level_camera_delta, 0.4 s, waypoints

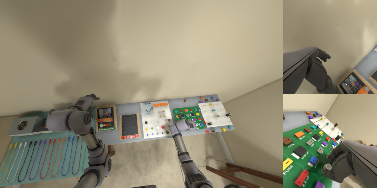R 408 888 112, 6 100 -3, 99 -6 11, 18, tips 15 30 124, 22 62 126, 5 63 125, -11 40 59, -27 38 54. L -290 557 178, -7 100 6, -5 6 -100, 96, tips 15 12 123, 26 -105 124, 5 -106 125, -16 -106 122, -40 -102 103. Base. Head -6 64. Camera 930, 0 90 43, 100 0 0

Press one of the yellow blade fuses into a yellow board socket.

R500500500500500500511t500494501i501506500m500505500r500500505l500500504 L501500500t500500500l500500499 B500500500
